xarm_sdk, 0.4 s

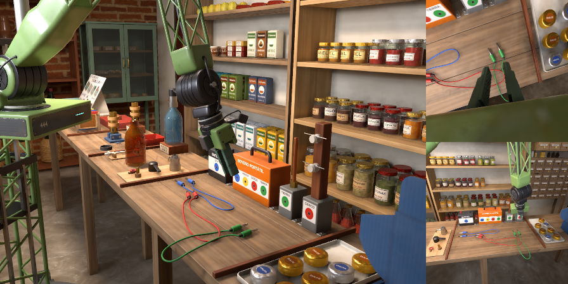R 816 -161 168, 34 11 -93, 64 -76 14, 26. Base. Camera 1016 -1151 501, -24 94 -24, 97 25 0
arm.set_servo_cartesian([816.4, -160.9, 168.1, 171.7, -19.2, 42.8])
arm.set_gripper_position(209)
base.move(0.0, 0.0, 0.0)

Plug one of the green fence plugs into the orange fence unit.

arm.set_servo_cartesian([828.6, -148.3, 74.1, 177.8, -23.5, 51.2])
base.move(0.0, 0.1, 0.0)
